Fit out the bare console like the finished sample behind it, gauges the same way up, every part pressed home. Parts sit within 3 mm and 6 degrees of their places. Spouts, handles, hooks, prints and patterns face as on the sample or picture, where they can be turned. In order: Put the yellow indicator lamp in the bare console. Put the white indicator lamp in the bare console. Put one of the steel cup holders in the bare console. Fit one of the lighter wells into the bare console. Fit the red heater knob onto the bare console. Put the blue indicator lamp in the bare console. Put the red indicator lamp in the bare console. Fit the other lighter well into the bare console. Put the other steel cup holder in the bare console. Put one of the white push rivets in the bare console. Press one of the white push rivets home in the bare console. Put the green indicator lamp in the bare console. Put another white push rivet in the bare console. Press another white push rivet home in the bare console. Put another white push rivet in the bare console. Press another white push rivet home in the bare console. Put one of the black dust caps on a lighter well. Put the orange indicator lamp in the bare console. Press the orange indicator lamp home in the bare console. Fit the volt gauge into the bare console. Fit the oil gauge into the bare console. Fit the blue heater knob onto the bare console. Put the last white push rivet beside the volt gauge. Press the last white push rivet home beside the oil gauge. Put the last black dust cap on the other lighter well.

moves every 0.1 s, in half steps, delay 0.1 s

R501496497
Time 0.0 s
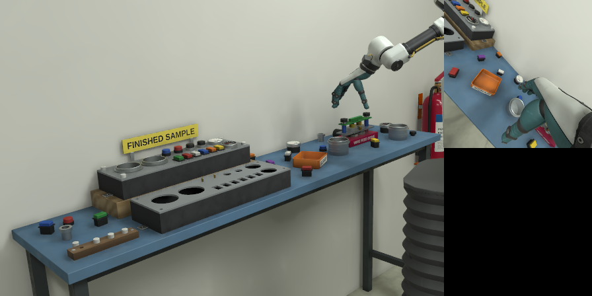C514 R609582706500600500417500555096t515488623i521606624m504606625r487607622l472604602e705507677

hold
Ri501500500r500489501l500498501
Ri502500500m501500500r500458494l502476507
Rm502500500r502436467l506446496
Rm502500500r503448447l507438468
Ri501500500r502476454l504461454
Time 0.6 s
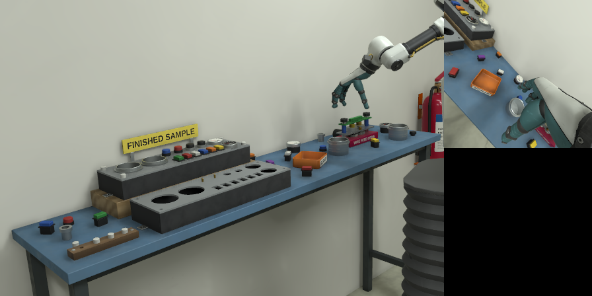C514 R609582706500600500417500555096t515488623i523605624m505606625r488552605l476565606e705507677

Rr501496475l502487462
Rl500501484
Rr500500498l501500495
R498492497r500500498
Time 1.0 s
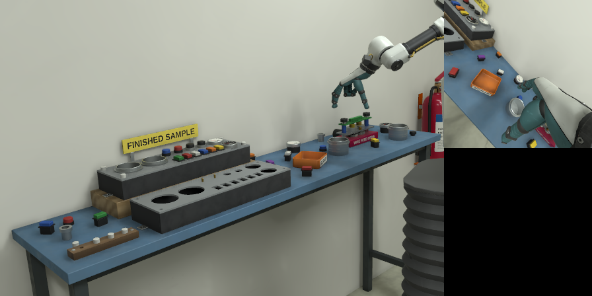C514 R609582706500600500417500555096t515488623i524605624m506606625r490540568l478539562e705507677

R500482496l500500498e503490501
R500468496e504474500
R501456497501500502500l500500499e503460498
R501448497e498450494
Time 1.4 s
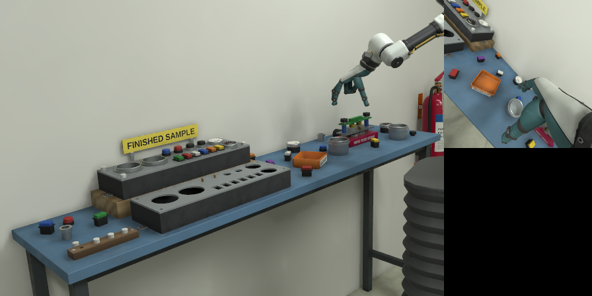C514 R609577706500600500417500555096t515488623i524605624m506606625r490540566l478539560e705500675

R501444497e496444491
R500452496e497450495
R498456497e498454497
R499460498e499460498
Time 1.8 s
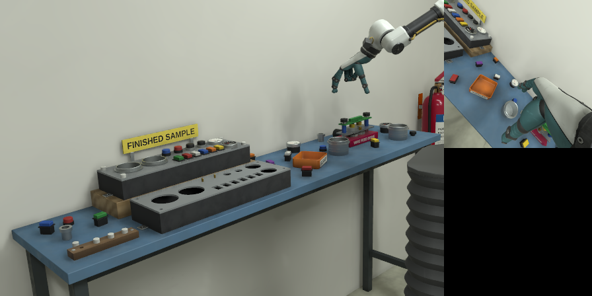C514 R609566706499600500417499555096t515488623i524605624m506606625r490540566l478539560e704487673

R499460498e500462500
R499458498e500460500
R501458497e498458501
R500458496e498458501
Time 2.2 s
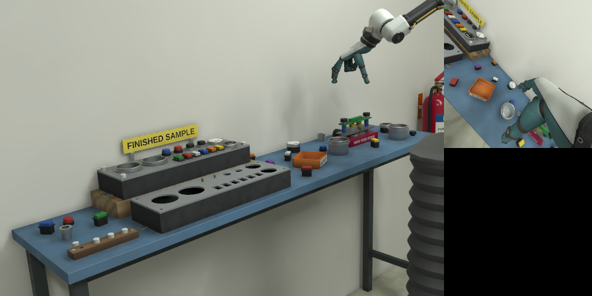C514 R609557706499600500417499555096t515488623i524605624m506606625r490540566l478539560e703477672

R498460497e499460503
R499460498500500500500e499460503
R499458498e499460503
R499460498e500462504
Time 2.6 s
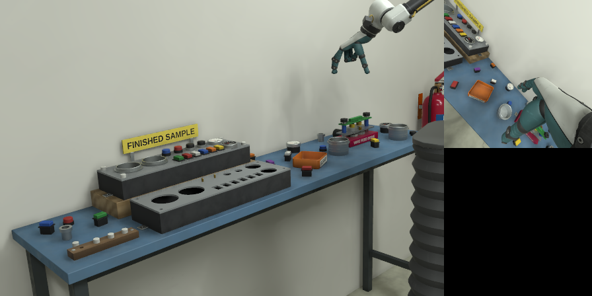C514 R609549706500600500417500556096t515488623i524605624m506606625r490540566l478539560e702467671

R499468498e501470509
R499480498e502482511
hold
R501498497500500500500
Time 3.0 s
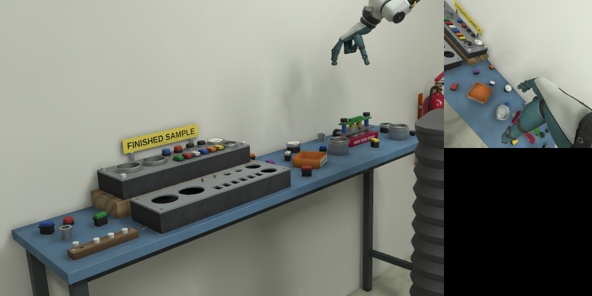C514 R609543706500600500417500555096t515488623i524605624m506606625r490540566l478539560e701462672

hold
R498494497
hold
hold
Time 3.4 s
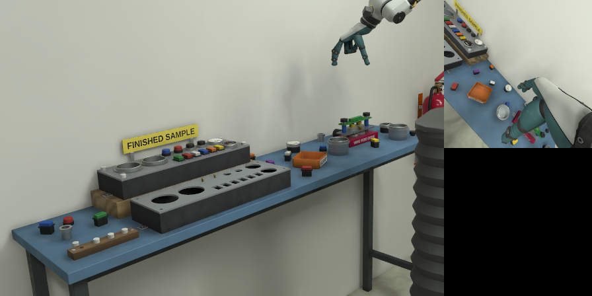C514 R609543706500600500417500555096t515488623i524605624m506606625r490540566l478539560e701462672

R500494500
R502494506501502502500
R504492514504502502500
R509490521504504502500
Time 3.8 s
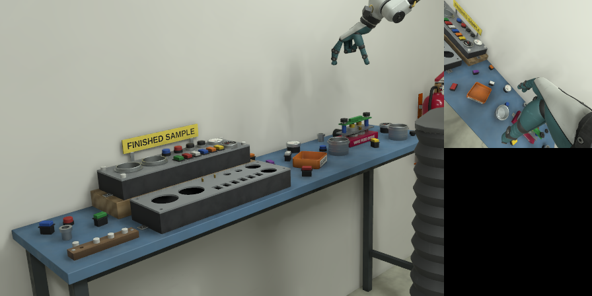C514 R609543707499600500417499556096t515488623i524605624m506606625r490540566l478539560e703464673

R510488527505506504500
R513488535506506506500
R516488540506508506500
R520488546507510507500
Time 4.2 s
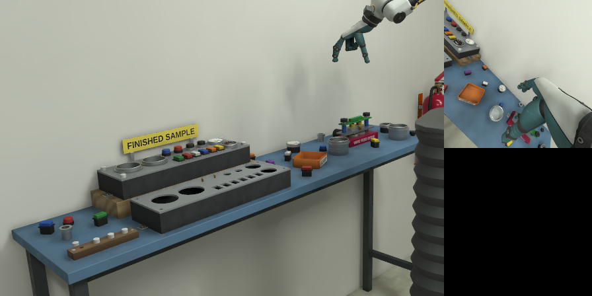C514 R612541715496600504420494559096t515488623i524605624m506606625r490540566l478539560e709470676

R524490551509510506500
R529494555509512506500
R534498559509516506500
R538504559506518506500
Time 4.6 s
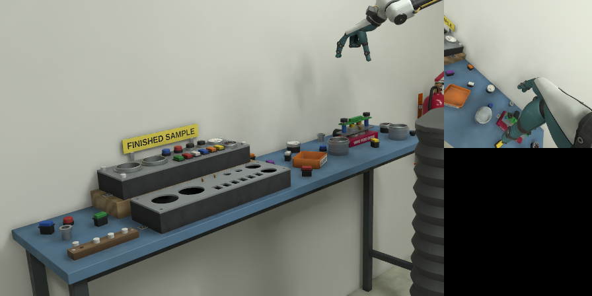C514 R618540727491599511426486566096t515488623i524605624m506606625r490540566l478539560e718484681

R541510559506518506500
R541518557505520504500
R542526554504522502500
R541534549502522503500
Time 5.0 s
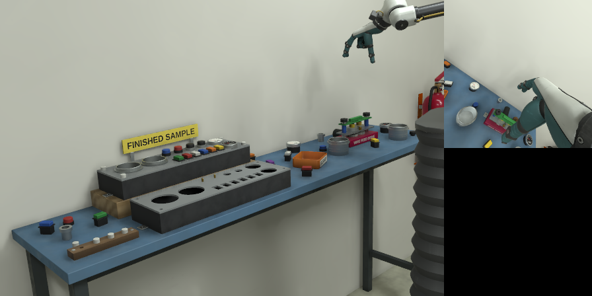C514 R627544741489598515437481575096t515488623i524605624m506606625r490540566l478539560e723503683

R543542544501522502500
R542548539498522501500
R538556533497522499500
R531560523494522499500e488582493
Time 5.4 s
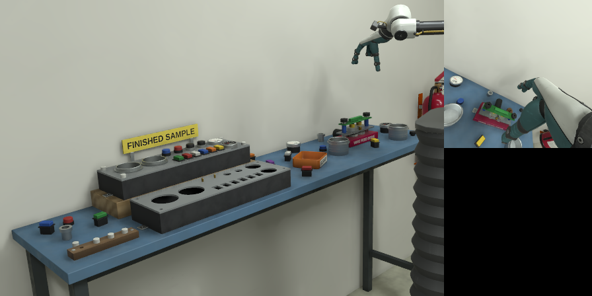C514 R637554751490598516451481585096t515488623i524605624m506606625r490540566l478539560e724526683

R529562515493520497500
R523564509493518497500
R518562502491518497500
R512558497491516497500
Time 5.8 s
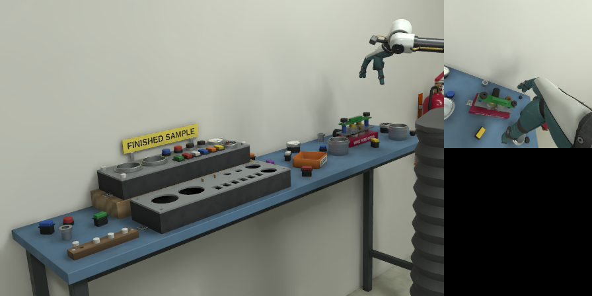C514 R643569755494599512464487592096t515488623i524605624m506606625r490540566l478539560e720543681

R507556493490514495500
R502550489491512497500
R500544488492510495500
R501536487492506495500
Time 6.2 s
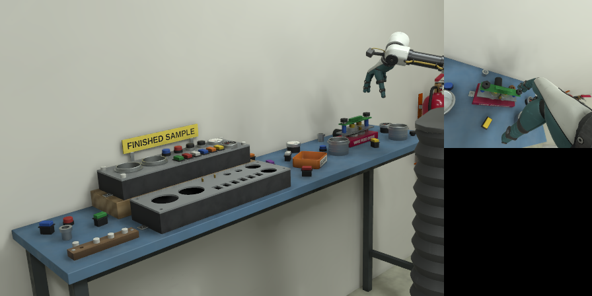C514 R645582753497600505474495596096t515488623i524605624m506606625r490540566l478539560e713556677

R499528487493506497500
R498522489496506498500
R497514492
R498504494499500498500
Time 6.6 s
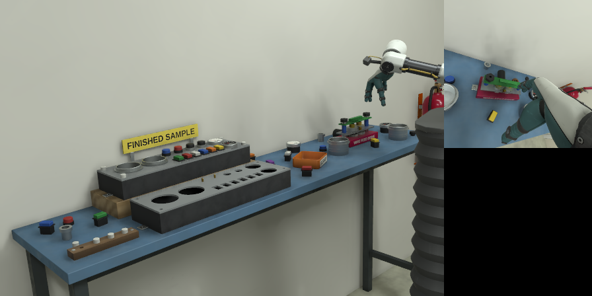C514 R644588751500600500478500597096t515488623i524605624m506606625r490540566l478539560e710561675

hold
hold
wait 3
R500494496
hold
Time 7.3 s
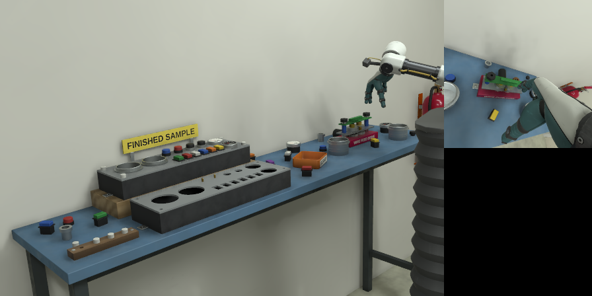C514 R644589751500600500478500597096t515488623i524605624m506606625r490540566l478539560e710561675

hold
R499498498t500501500i500499500m500499500
R499512498t500512501i500485501m500488500
R499528498i500485501
R498550497t500514501i500487500m500488500
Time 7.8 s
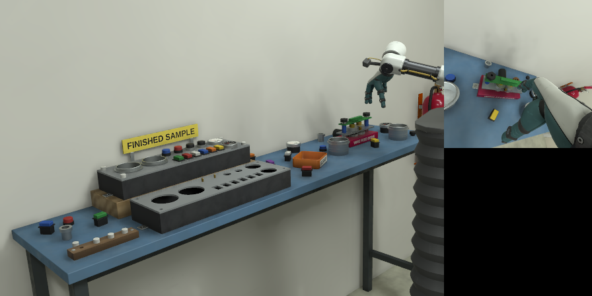C514 R644591751500600500478500597089t515494624i524597626m506600625r490540566l478539560e709563674

R499564498t500511500i500489500m500488500
R499570498t500512500i500488500m500488500
R499568498t500513500i500488500m500488500
R498566497t500512500i500495500m500488500
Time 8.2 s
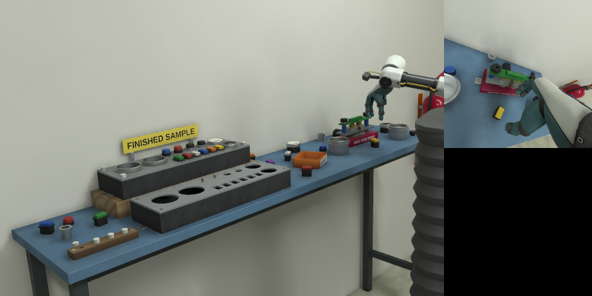C514 R644605751500600500478500597059t515509624i524581625m506585625r490540566l478539560e706571669

R499560498t500504500i500495500m500495500
R499542498t500502500m500495500
R501526497t500503500m500497500
R501510497t500508499i500497499m500495499r500501499l500500499
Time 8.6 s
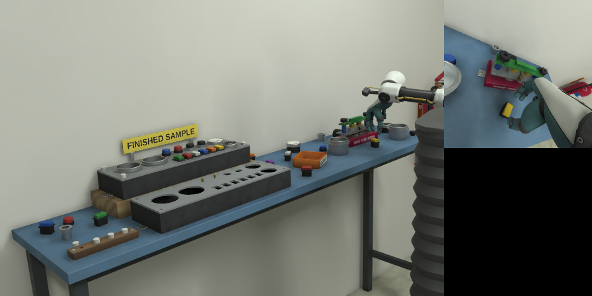C514 R644617751500600500478500597045t515516624i524575625m506576625r490540566l478539560e703575665

Rt500503500i500499500m500499500r500501500l501500500
Rt500508499i500495500m500496499r500500499l501500499
Rt500498500i500501500m500501500r500500501l501500500
R499498498i500501500
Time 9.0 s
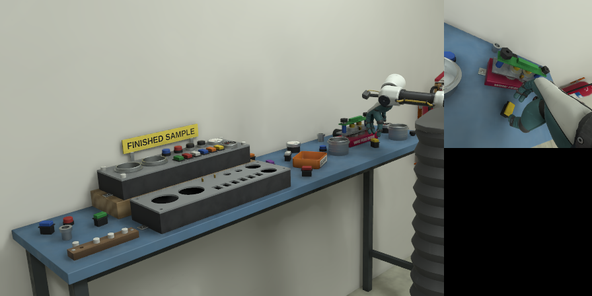C514 R644619751500600500478500597034t515523624i524572625m506572625r490540566l479539559e703576665

R499504498l500500501
R498512497
R498518497
R499522498
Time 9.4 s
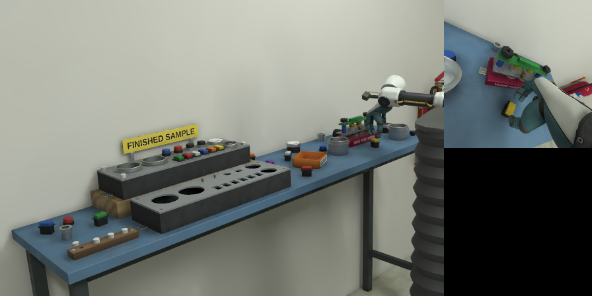C514 R644621751500600500478500597039t515520624i524574625m506574625r490540566l479539560e701577664

R499518498
R501512497
hold
hold
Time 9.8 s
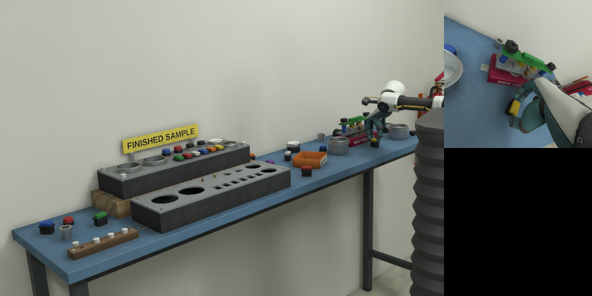C514 R644625751500600500478500597039t515520624i524574625m506574625r490540567l479539560e700578663

Rt500506500i500495500m500495500
R499496498t500512500i500488500m500489500
Rt500508500i500492500m500492500
Rt500504499i500499499m500499499r500500499l500500499
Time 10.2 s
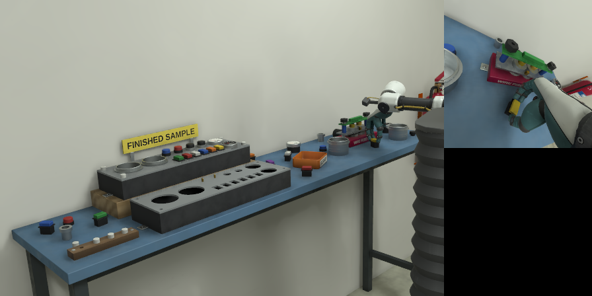C514 R644625751500600500478500597029t515525624i524568626m506568625r490540567l479539560e700578663

Rt501513496i499497498m500497498r500500497l500500497
Rt502521494i499493498m500494497
Ri499491498m500492497r500500497l501500497
Ri499489498m500490497r500500497l501501497
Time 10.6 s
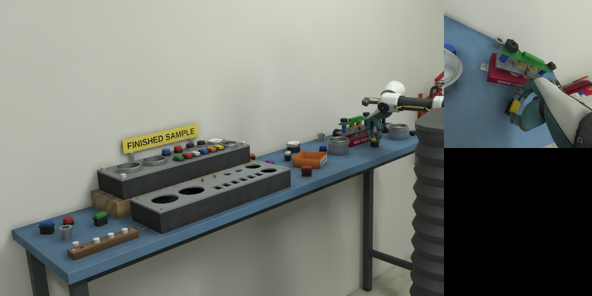C514 R644625751500600500478500597027t515527624i524569625m506570625r490540564l479539557e700578663

Rt502518495m500489497r500500497
Rr500500497l500501498
Ri498489497r500500497l500500498
hold
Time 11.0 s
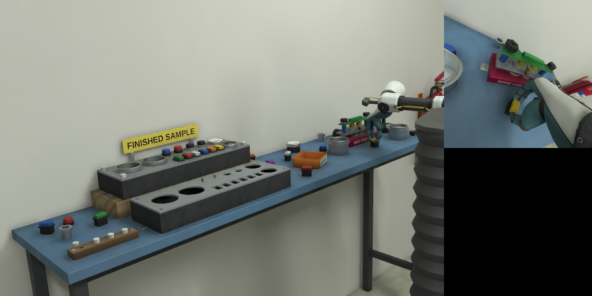C514 R644625751500600500478500597027t515527624i524568625m507569625r490540560l479540554e700578663

R498482497t502519494r500501497l500501498
R495466492500502500500
R483448480500504500500
R464440463500506500500i499490497m499490496r500501499l500501499
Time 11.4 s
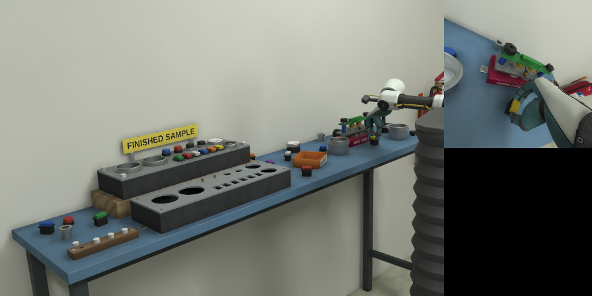C514 R643621750500600500479500598027t515527624i523568625m507569625r490541557l478541552e701577664

R446444447500510500500
R430456433498512501500
R423466426500512500500r499501499
R421474425500514500500
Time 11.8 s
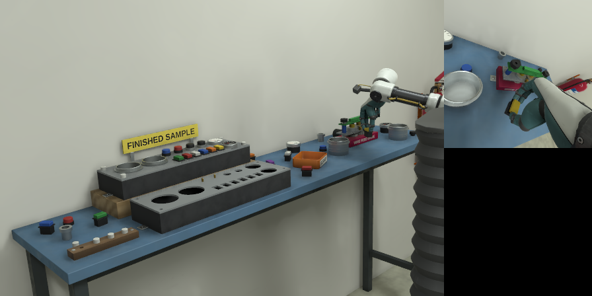C514 R631610738500600500486500599027t515527624i524568625m506569625r490542557l478542551e689584657

R422480424499514498500
R423482426499512498500
R434484435500510500500
R446486447500510500500
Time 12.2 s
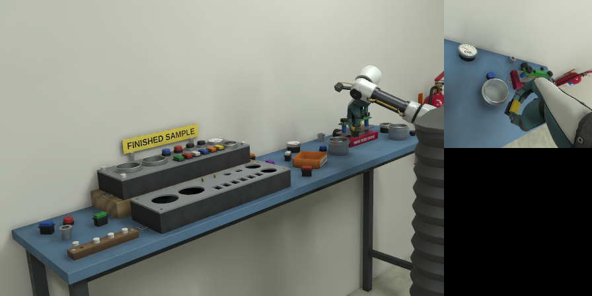C514 R614606722500600500496500600027t515527624i524568625m506569625r490542556l478542551e667589644

R464488463
R480492477500504500500
R493496490
R497496495
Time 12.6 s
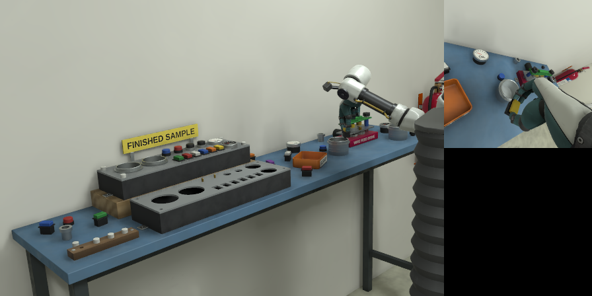C514 R607605715500600500501500600027t515527624i524568625m506569625r490542556l478542551e660589639

hold
hold
hold
B500501506
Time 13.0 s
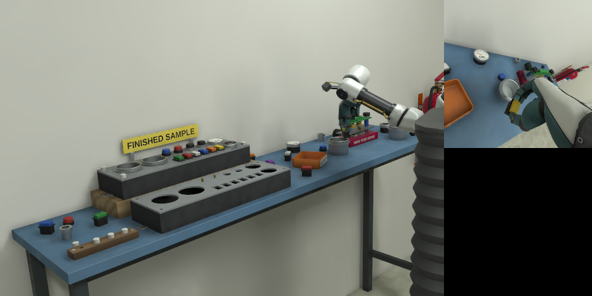C514 R607604715500600500501500600027t515527624i524568625m506569625r490542556l478542551e659589639

B501503518
B502505530
B502508542
B502510551
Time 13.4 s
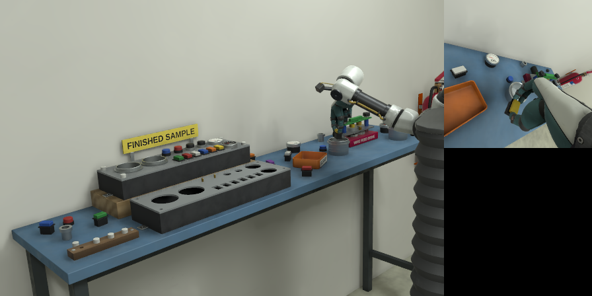C514 R594604708500600500492500600027t515527624i524568625m506569625r490542556l478542551e652589637

B502511560
B503512567
B503513572
B503513575
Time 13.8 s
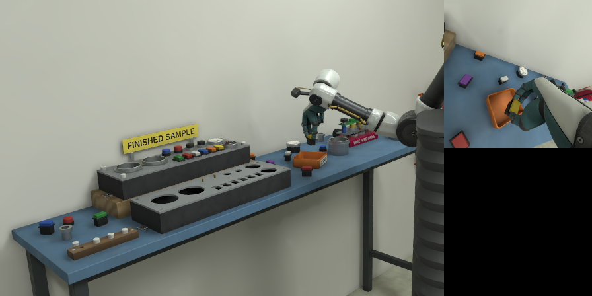C514 R564604688500600500473500596027t515527624i524568625m506569625r490542556l478542551e635589630

B502514577
B502513573
B503513571
B503512565
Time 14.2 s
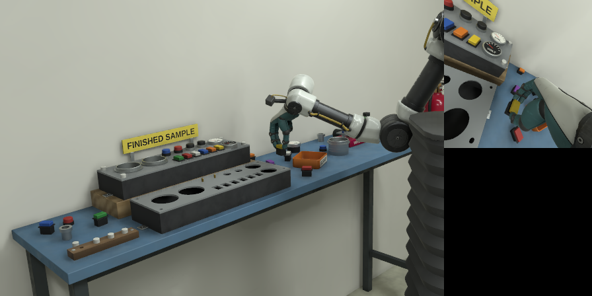C514 R536604658500600500451500587027t515527624i524568625m506569625r490542556l478542551e619589618

B502510557
B502508548
B502506537
B501505526
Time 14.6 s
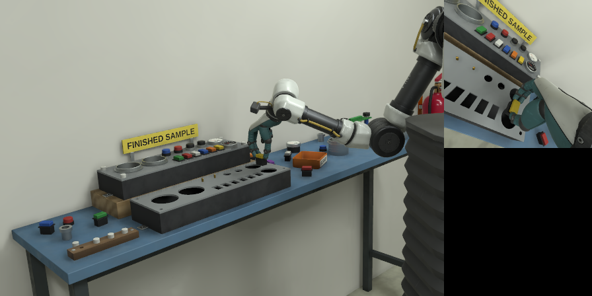C514 R522604635500600500439500579027t515527624i524568625m506569625r490542556l478542551e610589608

B500503514
R503496498
hold
hold
